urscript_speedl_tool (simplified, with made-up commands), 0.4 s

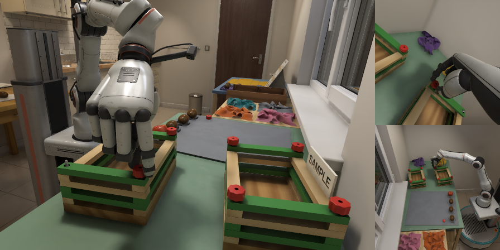R -81 216 392, 0 100 0, -1 0 -100, 0, tips 5 53 176, 38 80 177, 9 64 99, -14 59 88, -31 57 79. Base. Camera 347, 1 32 95, 100 -4 0

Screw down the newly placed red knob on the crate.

speedl(in_tool([0.000, 0.000, 0.000, 0.00, 0.00, 0.00]), a=5)
rq_move(255)
set_thumb([0.016, -0.009, -0.001])
set_index([-0.011, 0.007, -0.001])
set_middle([0.000, 0.000, 0.000])
set_ring([0.000, 0.000, 0.000])
set_little([0.000, 0.000, 0.000])
set_base([0.000, 0.000, 0.000])
